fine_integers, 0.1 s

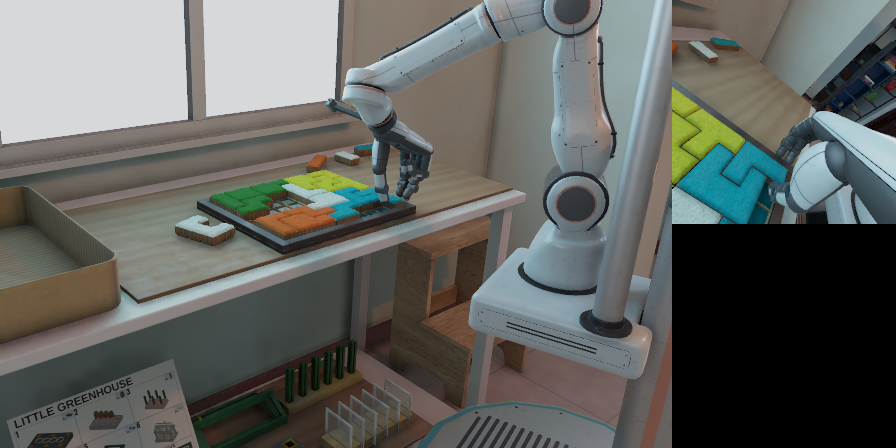R 462 -24 55, -1 0 -100, -26 -97 1, 43, tips 21 35 177, 33 101 179, 9 98 178, -15 58 87, -31 56 81. Base. Camera -190 1335 570, 47 -80 -37, -85 -52 4
46169,-2375,5525,31095,-4070,-115,4334,2099,3500,17682,3325,10137,17851,898,9792,17782,-1451,5766,8731,-3061,5622,8104,0,0,0

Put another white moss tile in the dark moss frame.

46610,-2756,7474,31094,-4085,-113,4198,2120,3468,17683,3381,9817,17792,893,9826,17780,-1451,5766,8957,-3061,5622,8404,9,14,0
